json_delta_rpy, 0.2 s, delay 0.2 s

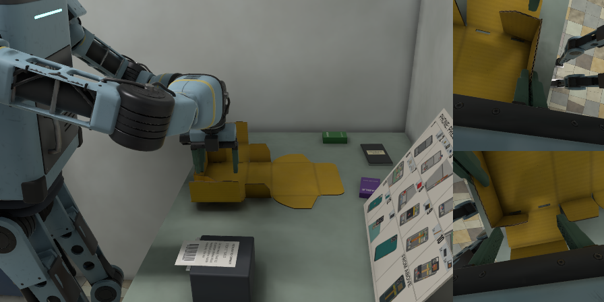R 430 25 97, 2 13 -99, 99 -16 0, 88. L 380 125 52, -8 -57 -82, -99 15 -1, 3. Base. Camera 429 -948 577, 3 91 -41, 100 -6 -6

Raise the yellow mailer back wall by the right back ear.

{"right": {"position": {"x": 39.5, "y": -19.1, "z": -1.2}, "rotation": {"roll": -0.3, "pitch": -2.4, "yaw": -0.1}}, "left": {"grip": 0.00}}
